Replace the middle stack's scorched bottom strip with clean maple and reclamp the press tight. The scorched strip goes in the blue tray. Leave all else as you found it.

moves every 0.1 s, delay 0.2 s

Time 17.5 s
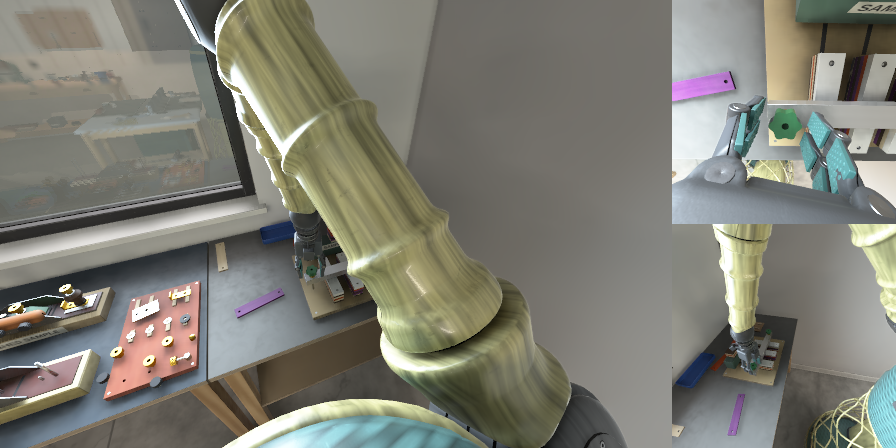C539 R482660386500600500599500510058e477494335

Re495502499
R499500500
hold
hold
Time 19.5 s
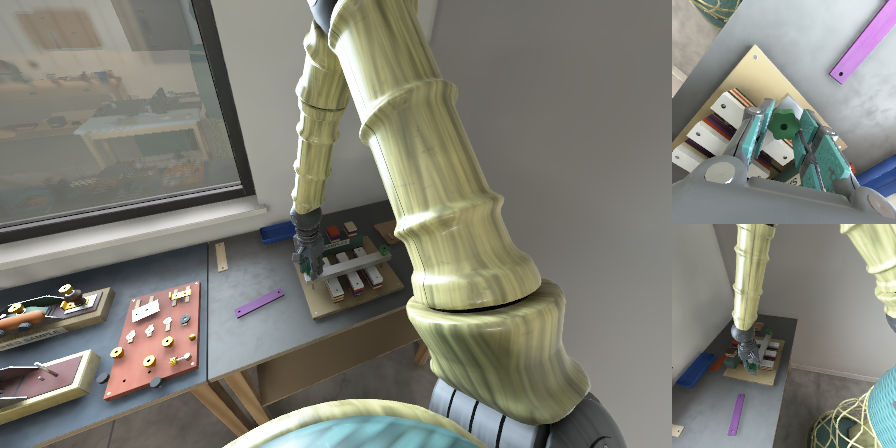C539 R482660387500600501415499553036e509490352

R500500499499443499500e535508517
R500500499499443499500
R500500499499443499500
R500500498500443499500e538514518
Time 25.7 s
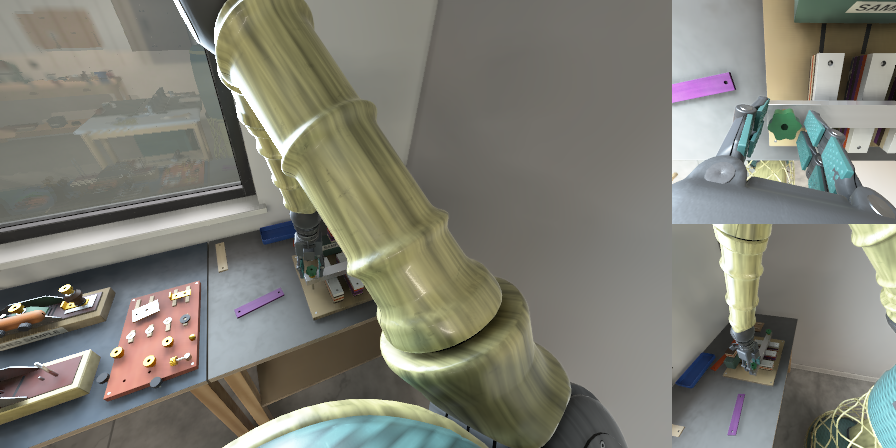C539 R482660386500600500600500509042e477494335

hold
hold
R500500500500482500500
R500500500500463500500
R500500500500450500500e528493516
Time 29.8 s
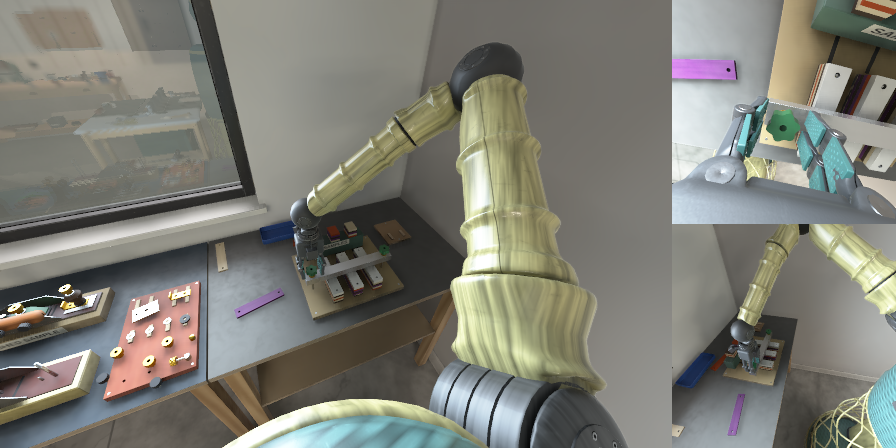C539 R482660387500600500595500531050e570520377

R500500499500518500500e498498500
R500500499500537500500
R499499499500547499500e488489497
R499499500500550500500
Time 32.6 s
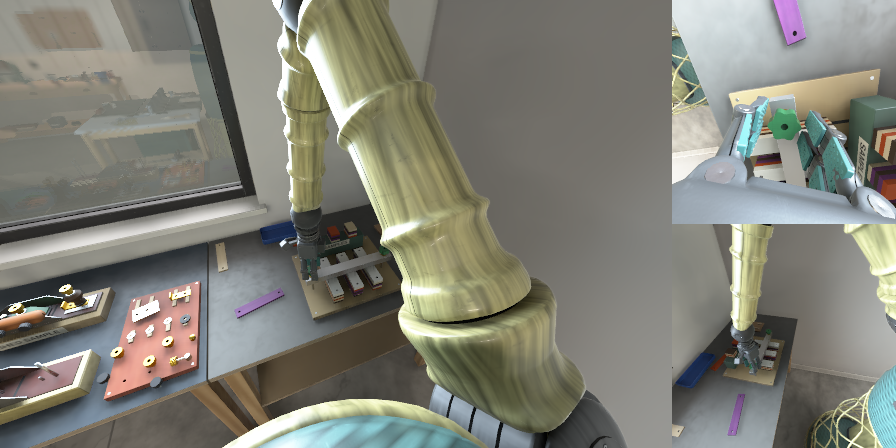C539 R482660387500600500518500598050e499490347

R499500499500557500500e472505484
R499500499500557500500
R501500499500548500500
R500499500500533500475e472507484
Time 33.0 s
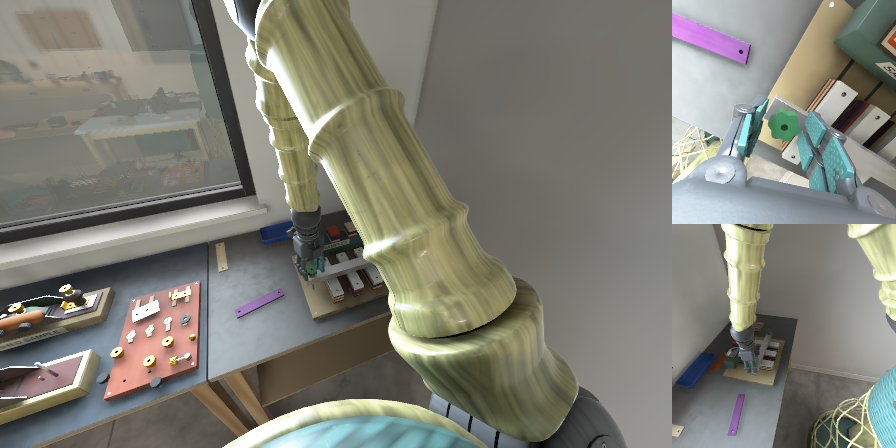C539 R482660387500600500586500551050e487491340

R500499500500518500500
hold
hold
hold
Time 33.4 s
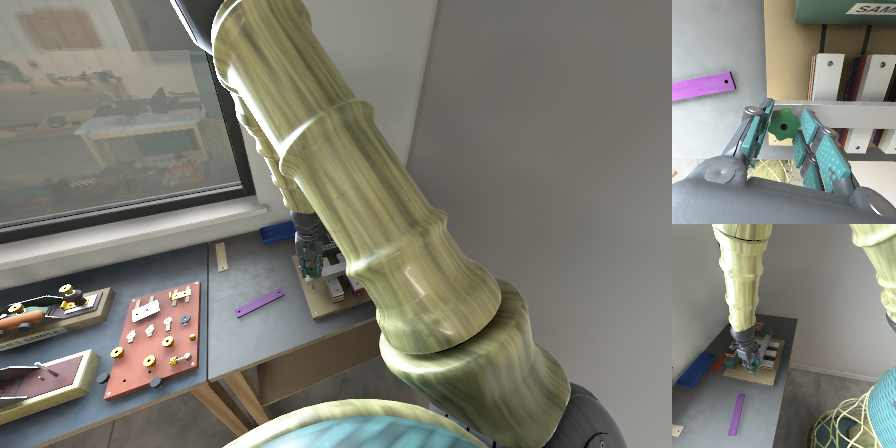C539 R482660387500600500600500509036e477494334

hold
R500500500500482499500
R500500500500463499500
R500500500500450500500
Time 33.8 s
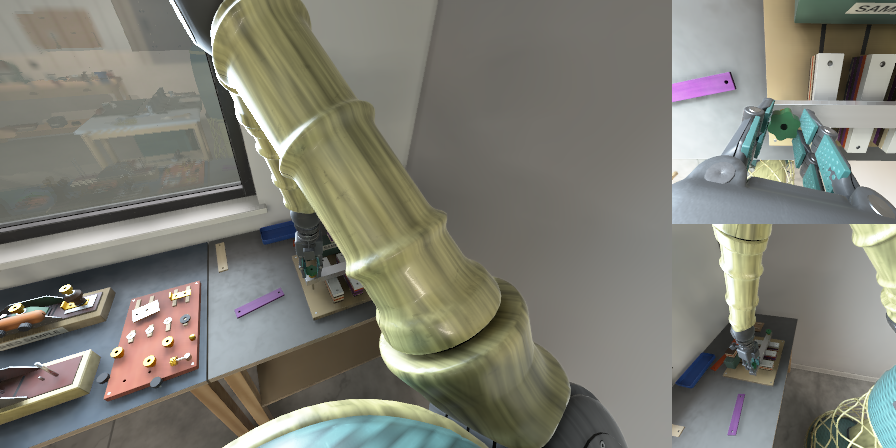C539 R482660387500600500599500513036e477494334

R500500500500444500500e531493517
R500500500500442500500
R500500500500442500500
R500500500500442500500e528497516
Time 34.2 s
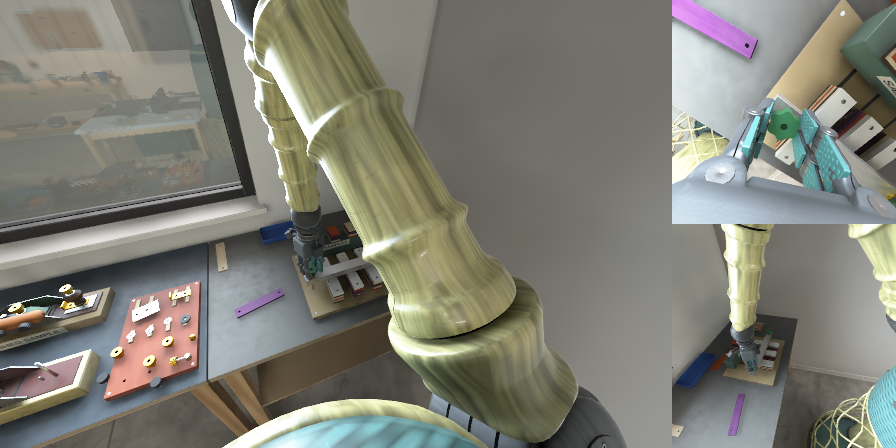C539 R482660387500600500564500577036e487491340

R500500500500442500500
R500500500500443500500
R500500500500443500500e527501514
R500501500500442500500
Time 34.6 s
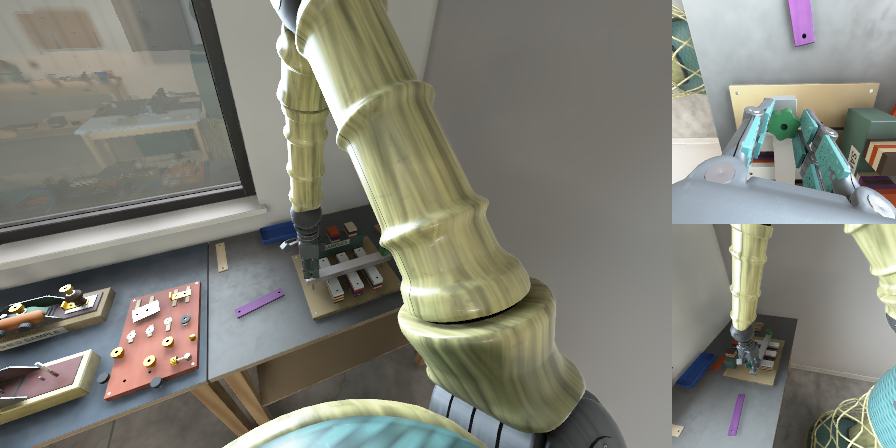C539 R482660387500600500482500598036e498490346

R500501500499442500500
R500501500499442500500
R500501500499442500500e532505516
R500501500499442500500
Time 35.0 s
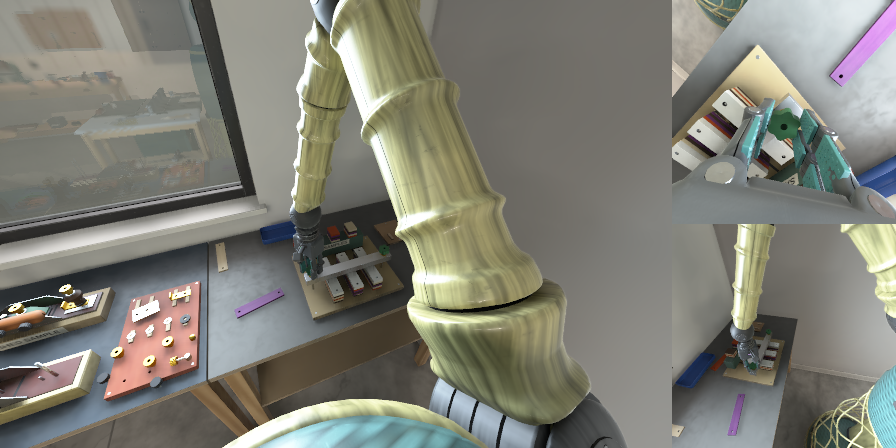C539 R482660387500600500414500551036e509490352

R500501500499442500500
R500501499499442500500e538511519
R500501499499442500500
R500501499499443500500e542516519
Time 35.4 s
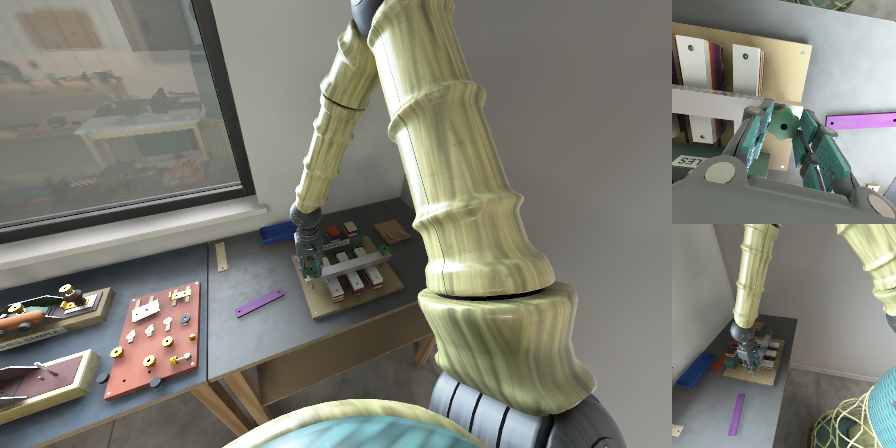C539 R482659387500600500406500467036e522492358

R500501499499443500500
R500501499499442500500e542521519
R500501499500442500500
R500501499500442500500e538522515
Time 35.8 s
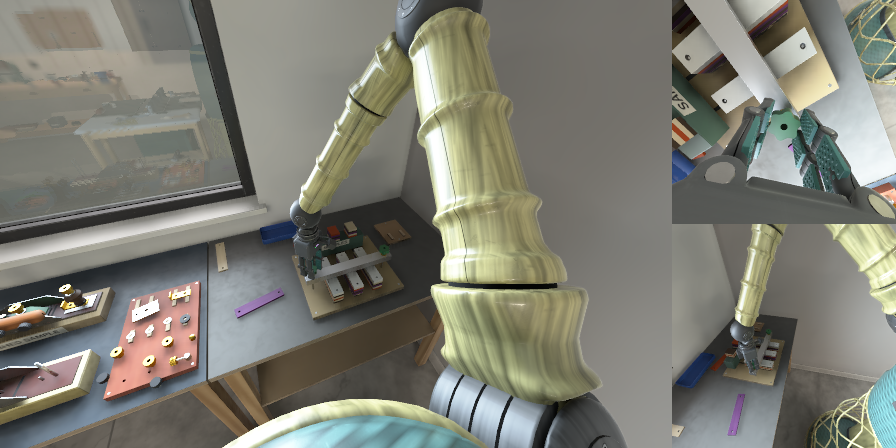C539 R482659387500600500464500407036e539498365

R500501500499442500500
R500501500499443500500
R500501500499444500500e526521510
R500501500499446500500
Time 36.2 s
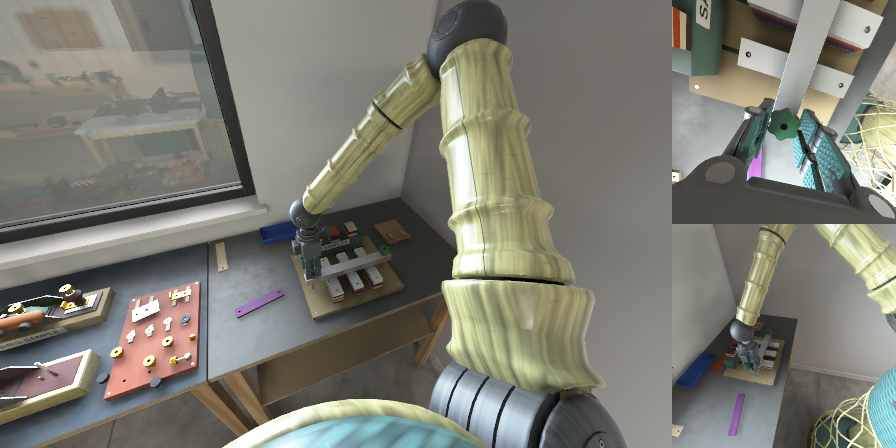C539 R482659387500600500547500412036e555507372

R500501500499447500500e522519508
R500501500499448500500
R500501500499448500500e517517506
R500501500499455500500
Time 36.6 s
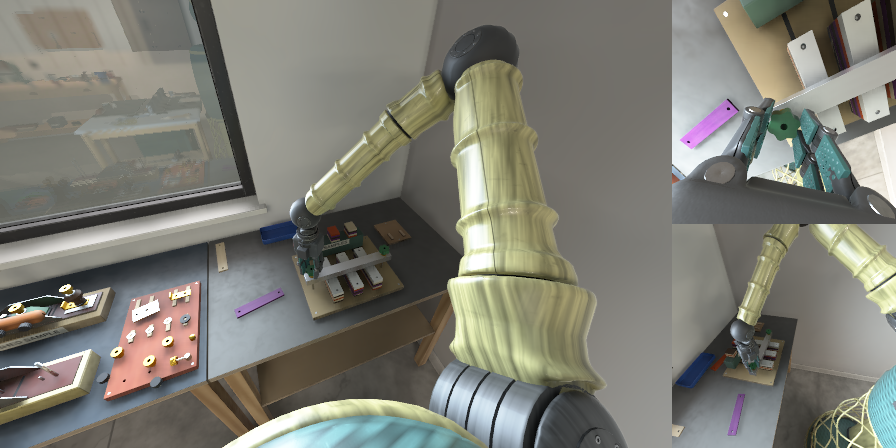C539 R482659387500600501596500473036e564515375

R500501500499467500500
R500501500499481500514
R500501500500492499500
hold
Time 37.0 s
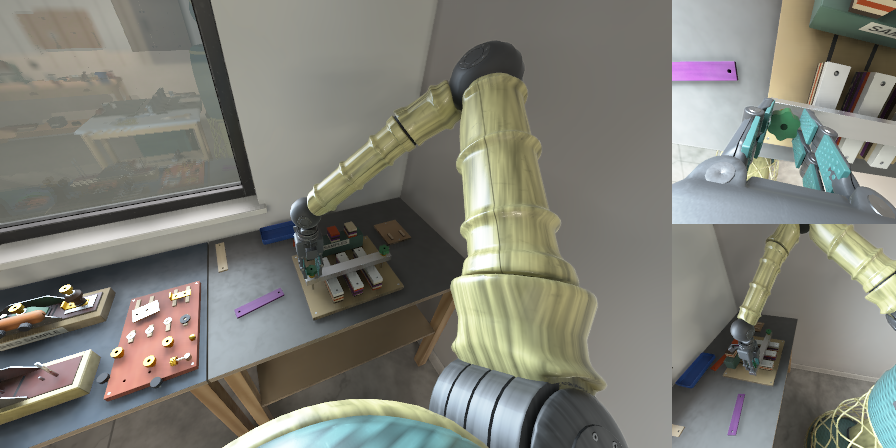C539 R482659387500600500595500531036e570520377

hold
hold
R500500499
hold
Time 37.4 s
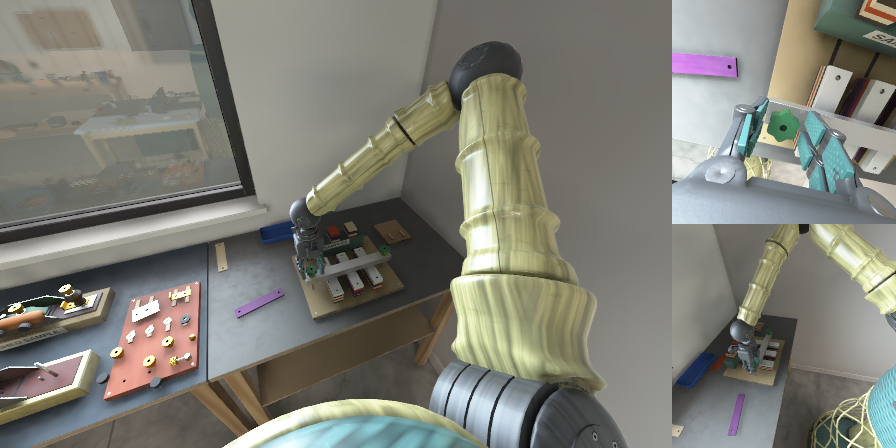C539 R482659387501600500594499535050e570520377

hold
hold
R500499499500518500500e500499499
R500500499500537500500
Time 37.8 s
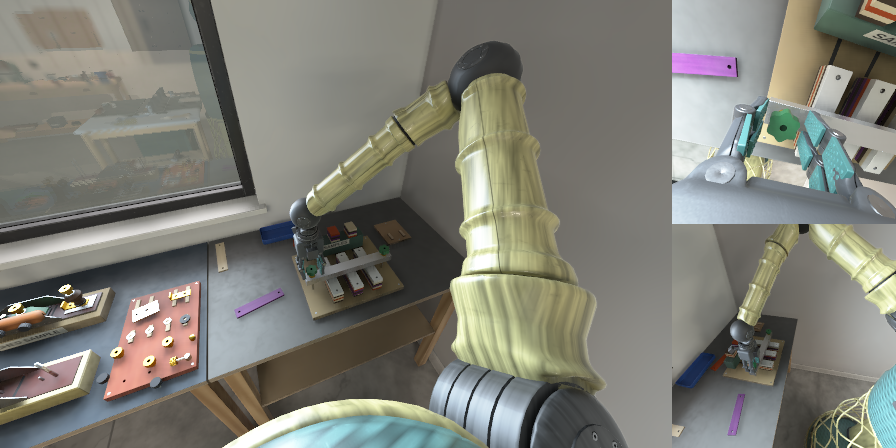C539 R482660387501600500594499535050e570520377

R500500499500547500500
R499499500500551500500e487486496
R499499499500553500500
R500499499501553500500e483485494
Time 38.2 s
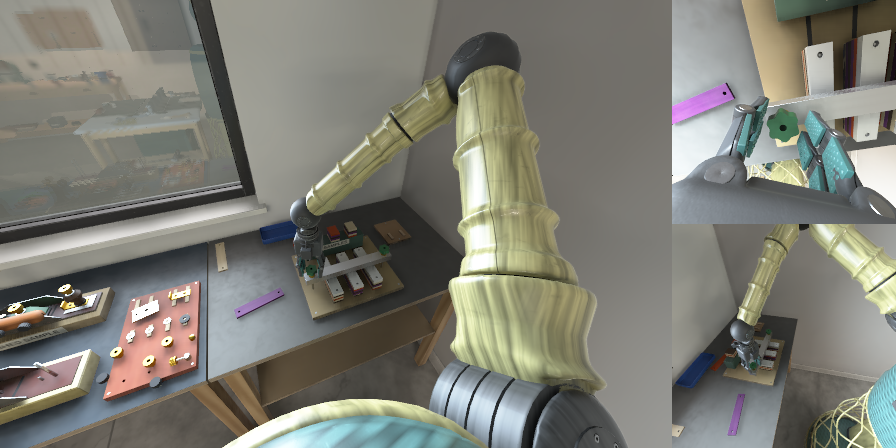C539 R482659387500600500598500481050e567517376

R500500500500553500500
R500500500500554500500
R499499500500556499500e472480490
R499499499500557499500
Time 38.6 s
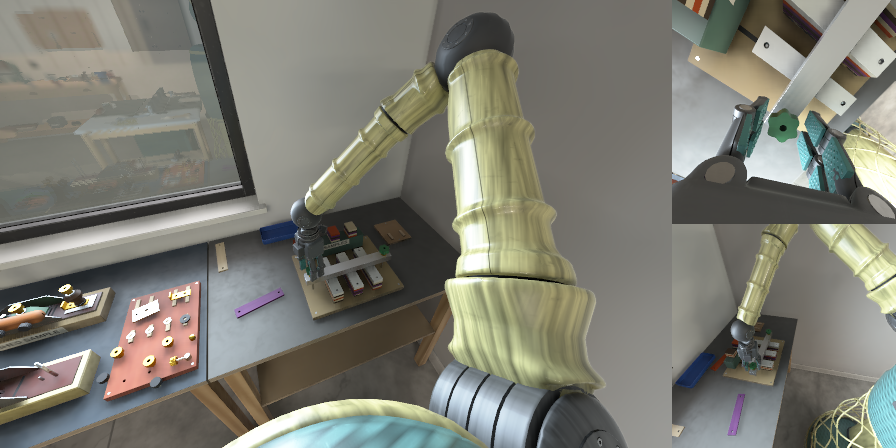C539 R482660387500600500547500412050e557509372

R499499499500558500500e467480488
R500499499501558500500
R500499500500558499500e462481485
R499500500500558499500
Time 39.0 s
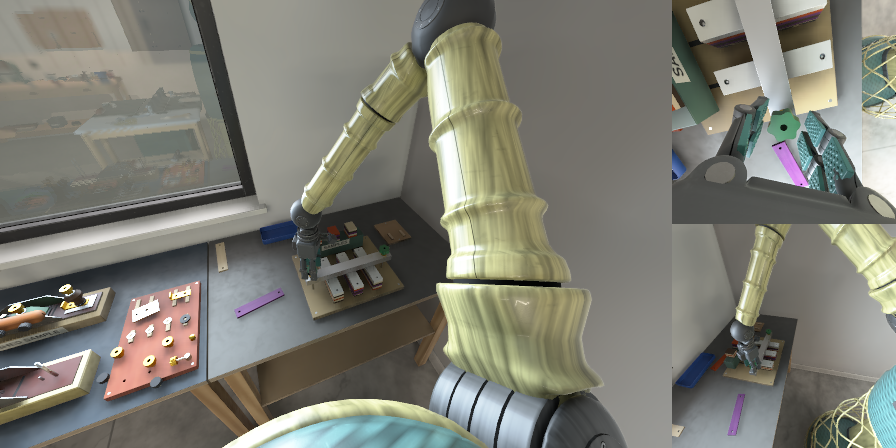C539 R482660387500600500474500403050e547502369

R500500500500558500500e463486484
R500500499501558500500
R500499499500558500500e466490484
R499499499500558500500
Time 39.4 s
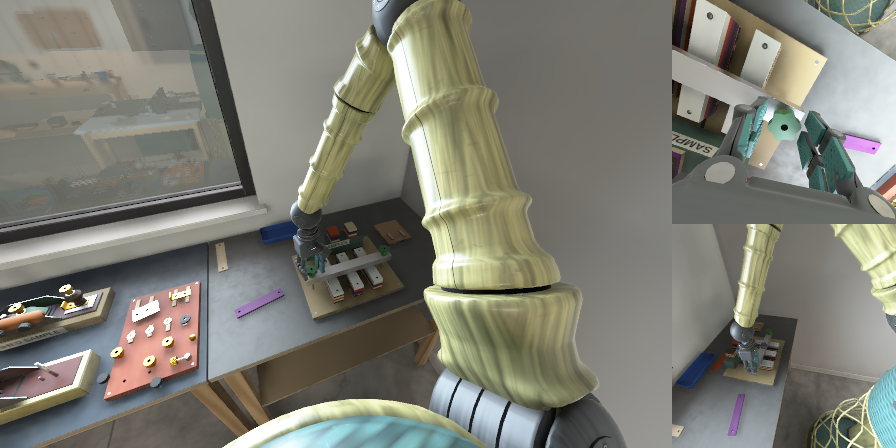C539 R482660387500600500409500458050e530495362

R500499500500558500500e470494485
R500500500500558499500
R499499500500558500500e473497487
R499499500500557500500
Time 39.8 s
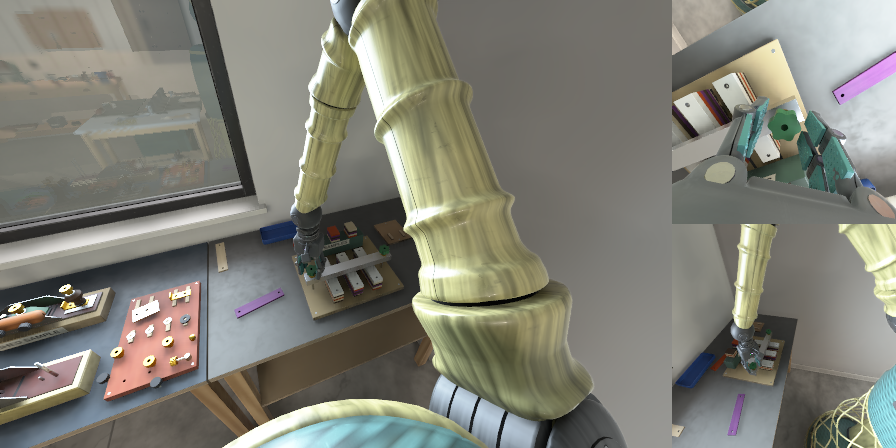C539 R482660387500600500409500542050e515491355

R501500499500557500500
R500500499500558500500e474500486
R500500500500558499500
R499499500500558499500e474501486
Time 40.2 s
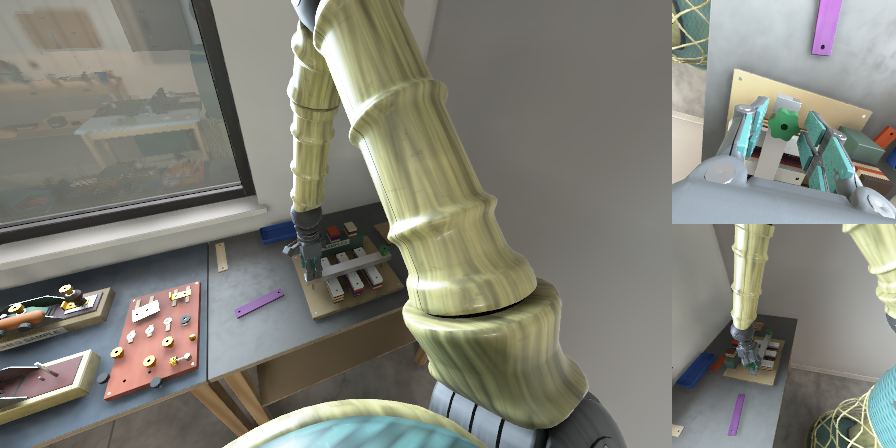C539 R482660386500600500473500596050e504490349

R499499499500558500500
R500500499501557500500
R501500500501558500500
R499500499500558500500
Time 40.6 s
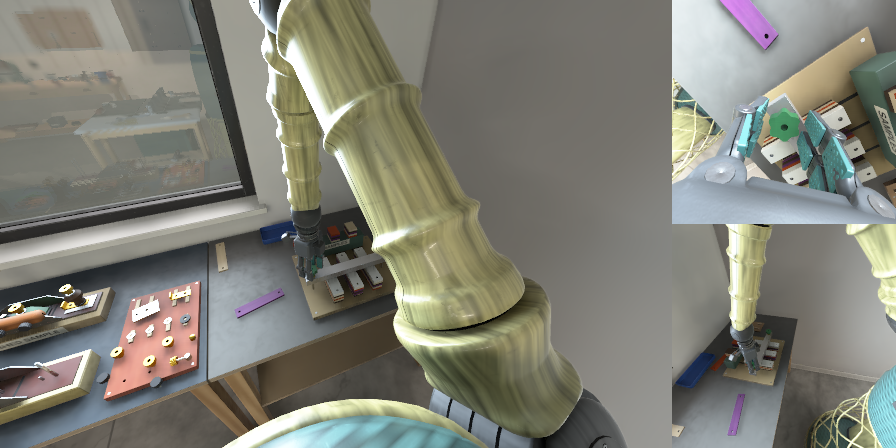C539 R482659387500600500556500583050e493490343

R499500499500549500500e473507485
R500500500500534500500
R500500500500519500475
R501500500500508500500
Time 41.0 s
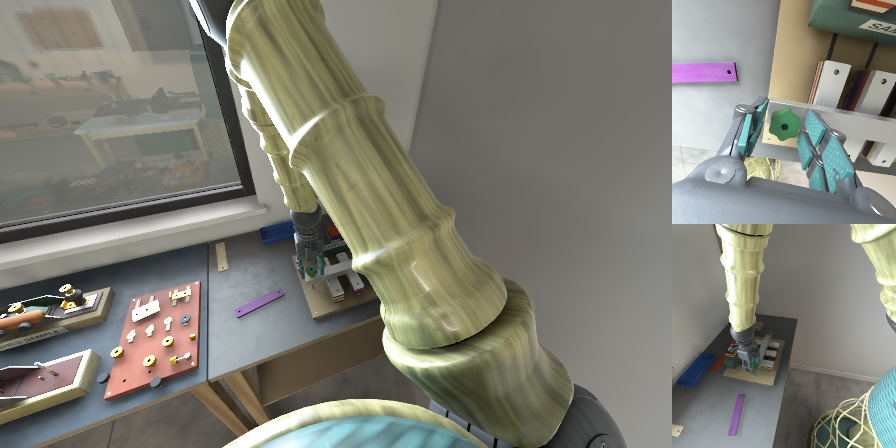C539 R482660386500600500598500520050e480493336

hold
hold
hold
hold
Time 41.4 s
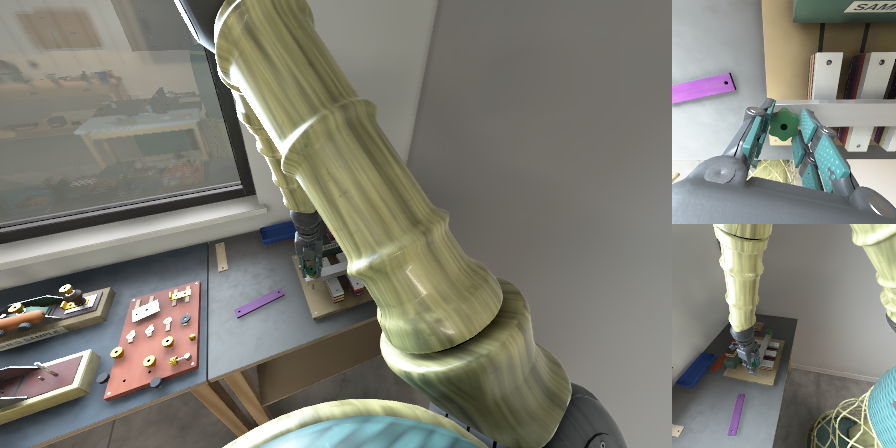C539 R482660387500600500600500508034e477494334

hold
hold
R500499500500482500500
R500499500500463500500
R500500500500451500500
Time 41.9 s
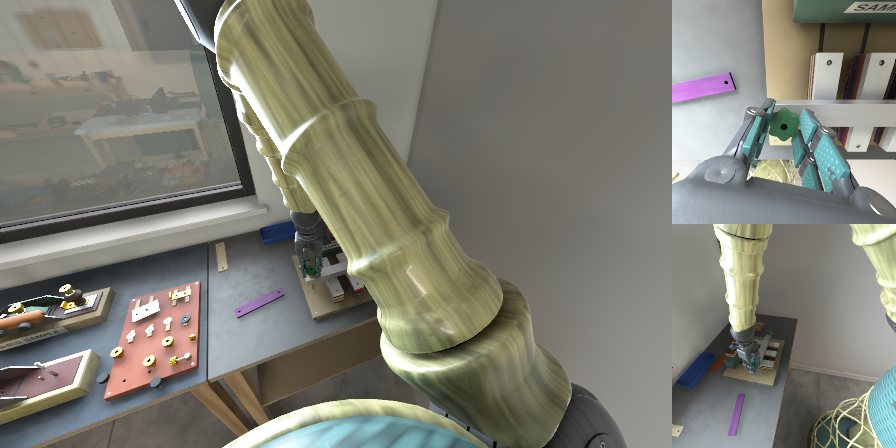C539 R482660386500600500599500512034e477493334

R500500500500446500500e530493517
R500500500500444500500
R500500500500443500500
R500500500500442500500
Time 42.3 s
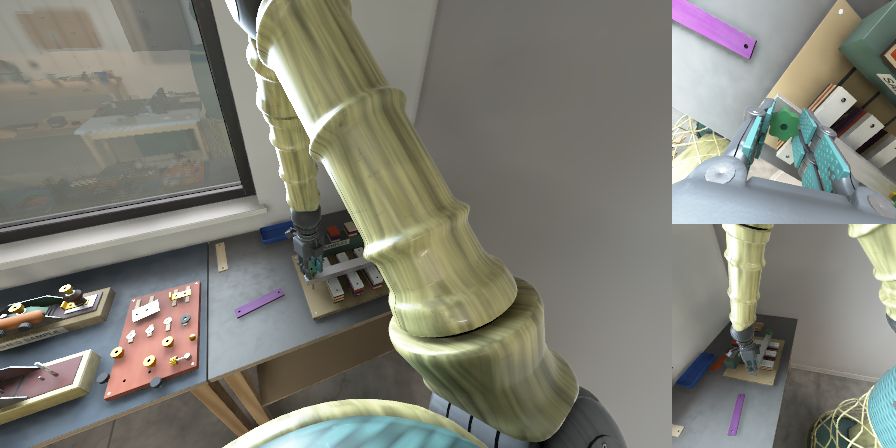C539 R482660387500600500566500575034e488491340

R500500500500443500500e528498515
R500500500500443500500
R500500500500443500500
R500500500500443500500
